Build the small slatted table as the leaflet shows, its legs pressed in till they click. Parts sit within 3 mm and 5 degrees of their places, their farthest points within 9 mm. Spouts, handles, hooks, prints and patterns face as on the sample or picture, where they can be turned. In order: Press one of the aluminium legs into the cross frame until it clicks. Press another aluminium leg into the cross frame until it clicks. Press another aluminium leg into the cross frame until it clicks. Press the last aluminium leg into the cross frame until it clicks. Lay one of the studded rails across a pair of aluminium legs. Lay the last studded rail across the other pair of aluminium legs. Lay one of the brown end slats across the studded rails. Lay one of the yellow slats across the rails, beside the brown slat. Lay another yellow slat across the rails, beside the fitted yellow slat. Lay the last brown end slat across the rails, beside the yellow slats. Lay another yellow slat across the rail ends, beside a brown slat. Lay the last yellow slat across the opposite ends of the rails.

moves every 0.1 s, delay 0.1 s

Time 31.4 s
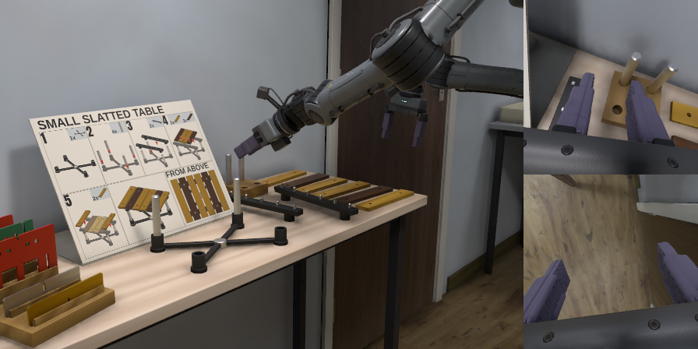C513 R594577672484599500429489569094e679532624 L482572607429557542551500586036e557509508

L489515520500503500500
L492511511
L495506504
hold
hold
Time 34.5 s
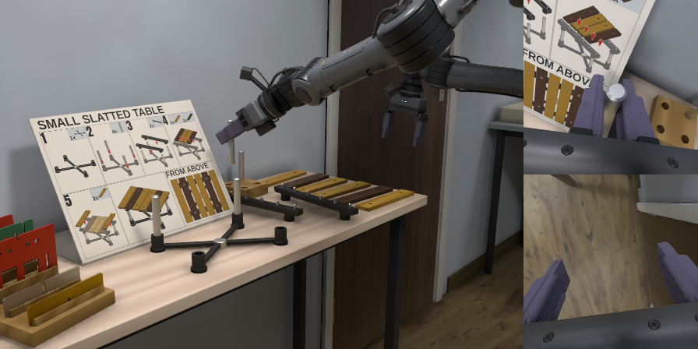C513 R594577672484599499429489569094e679532624 L472558580423556530536500593018e557500491

L497495445500493501500
L495499445500493500500
L492501445500493500500
L490503445500493500500
L490505445500493500500
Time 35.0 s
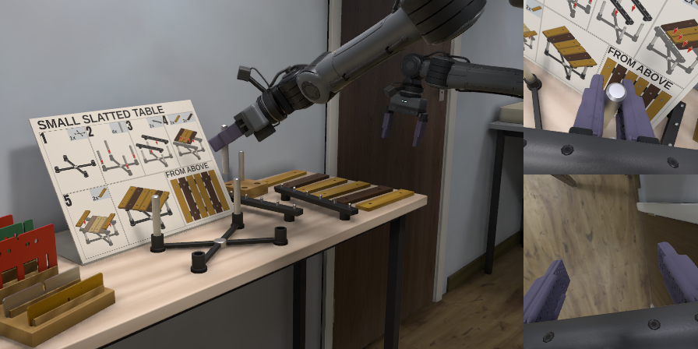C513 R594577672484599499429489569094e679532624 L470557549419556519523500597018e561489473

L490507446500493500500
L490510446500492500500
L490512446500492500500
L491514447499492500500
L491517449499492500500
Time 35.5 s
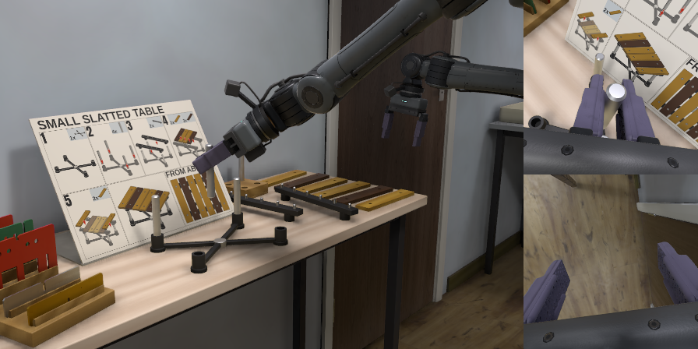C513 R594577672484599499429489569094e679532624 L465562519418556508509500600018e565480464

L492519452500492500500
L494522459500494500500
L496523469500495500500
L498522482
L499518492500498500500
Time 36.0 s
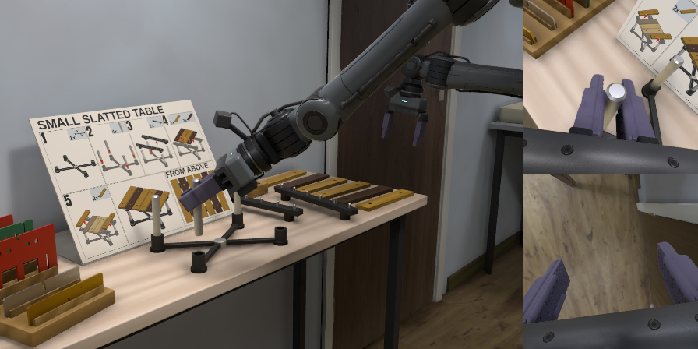C513 R594577672484599499429489569094e679532624 L461573497417556498497500600018e566482464

L500511497
hold
hold
hold
L500503499500500502500
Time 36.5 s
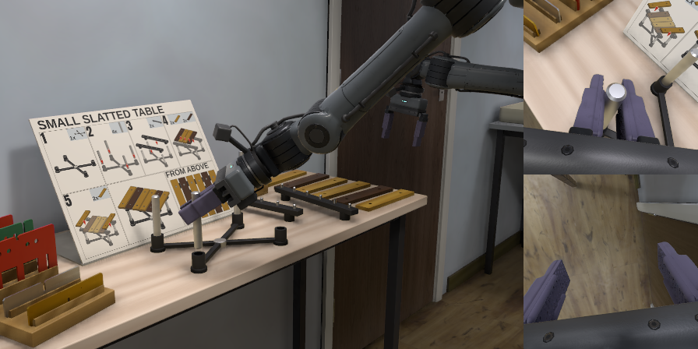C513 R594577672484599499429489569094e679532624 L461577496417556497496500600018e567486466

L501507498500500503500
L502511498
L501510499
L500506500
hold
